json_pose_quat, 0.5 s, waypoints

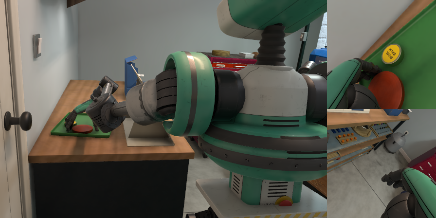R 420 -282 995, 2 -6 -100, 94 35 0, 96, tips 15 -12 123, 21 105 125, 4 106 126, -13 107 122, -28 103 103. L 607 475 857, -7 1 -100, -11 -99 0, 96, tips 15 11 124, 21 -104 125, 4 -106 125, -13 -104 122, -28 -101 104. Base. Camera -560 376 1303, 94 -20 -28, -18 -98 8
{"right": {"position": [0.420, -0.282, 0.995], "rotation": [0.025, 0.572, 0.820, -0.018], "gripper": 0.096, "thumb": [0.015, -0.012, 0.123], "index": [0.021, 0.105, 0.125], "middle": [0.004, 0.106, 0.126], "ring": [-0.013, 0.107, 0.122], "little": [-0.028, 0.103, 0.103]}, "left": {"position": [0.607, 0.475, 0.857], "rotation": [0.001, -0.998, 0.054, 0.036], "gripper": 0.096, "thumb": [0.015, 0.011, 0.124], "index": [0.021, -0.104, 0.125], "middle": [0.004, -0.106, 0.125], "ring": [-0.013, -0.104, 0.122], "little": [-0.028, -0.101, 0.104]}, "base": [0.000, 0.000, 0.000]}

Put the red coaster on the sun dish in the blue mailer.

{"right": {"position": [0.419, -0.281, 0.996], "gripper": 0.095, "thumb": [0.015, -0.012, 0.124], "index": [0.021, 0.106, 0.124], "ring": [-0.013, 0.106, 0.122], "little": [-0.028, 0.106, 0.101]}, "left": {"position": [0.607, 0.475, 0.856], "rotation": [0.000, -0.998, 0.054, 0.036], "gripper": 0.086, "thumb": [0.015, 0.004, 0.124], "index": [0.021, -0.096, 0.126], "middle": [0.004, -0.098, 0.125], "ring": [-0.013, -0.096, 0.122], "little": [-0.028, -0.097, 0.106]}}
